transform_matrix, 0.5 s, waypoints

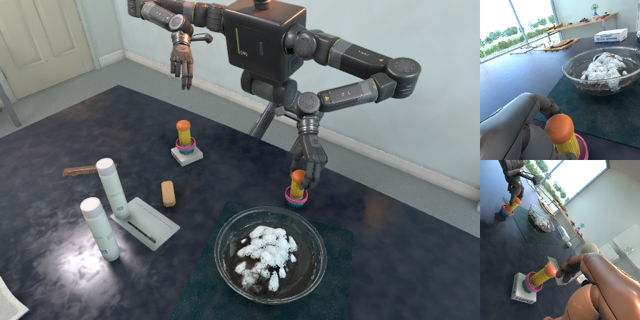R 405 -66 203, 38 17 -91, 53 76 37, 62, tips 15 8 124, 24 85 125, 6 86 125, -10 40 66, -21 39 60. L 457 454 93, 42 -2 -91, -45 -88 -18, 50, tips 15 -14 125, 24 -78 126, 6 -78 125, -10 -42 58, -22 -41 53. Base. Camera 1103 758 765, -59 -48 -65, -64 77 1
right matrix: -0.759 0.529 0.379 0.405 0.620 0.765 0.173 -0.066 -0.198 0.367 -0.909 0.203; gripper: 0.062; thumb: 0.015 0.008 0.124; index: 0.024 0.085 0.125; middle: 0.006 0.086 0.125; ring: -0.010 0.040 0.066; little: -0.021 0.039 0.060
left matrix: 0.791 -0.448 0.416 0.457 -0.484 -0.875 -0.023 0.454 0.374 -0.183 -0.909 0.093; gripper: 0.050; thumb: 0.015 -0.014 0.125; index: 0.024 -0.078 0.126; middle: 0.006 -0.078 0.125; ring: -0.010 -0.042 0.058; little: -0.022 -0.041 0.053
base: 0.000 0.000 0.000

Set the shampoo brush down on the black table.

right matrix: -0.759 0.529 0.380 0.404 0.620 0.765 0.174 -0.066 -0.198 0.368 -0.909 0.203; gripper: 0.063; middle: 0.006 0.085 0.125; ring: -0.010 0.041 0.066; little: -0.021 0.039 0.059
left matrix: 0.799 -0.449 0.400 0.449 -0.513 -0.855 0.067 0.449 0.312 -0.259 -0.914 0.172; gripper: 0.070; thumb: 0.015 -0.004 0.125; index: 0.023 -0.090 0.126; middle: 0.006 -0.089 0.125; ring: -0.010 -0.041 0.064; little: -0.021 -0.039 0.059
